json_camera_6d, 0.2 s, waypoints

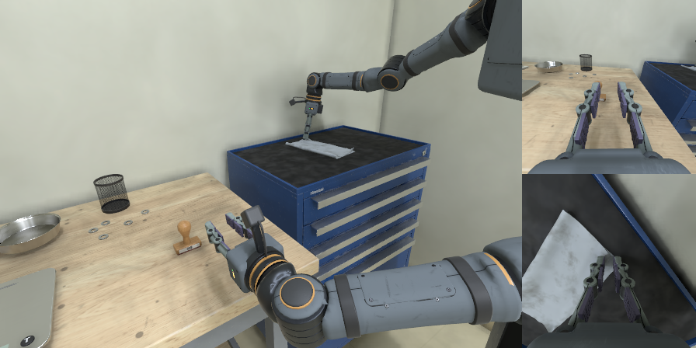R 202 -177 1251, -13 91 38, 19 -36 92, 14. L -71 98 522, -53 -30 79, 84 -32 44, 30. Camera 416, -5 -92 -38
{"right": {"position": [0.202, -0.177, 1.251], "rotation": [-0.973, -0.194, 0.125, 0.188, -0.355, 0.916], "gripper": 0.014}, "left": {"position": [-0.071, 0.098, 0.522], "rotation": [-0.122, -0.898, -0.423, 0.836, -0.323, 0.443], "gripper": 0.030}}

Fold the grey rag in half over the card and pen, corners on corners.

{"right": {"position": [0.202, -0.200, 1.242], "rotation": [-0.972, -0.200, 0.122, 0.188, -0.352, 0.917], "gripper": 0.017}, "left": {"position": [-0.071, 0.098, 0.522], "rotation": [-0.122, -0.897, -0.424, 0.836, -0.323, 0.443], "gripper": 0.030}}
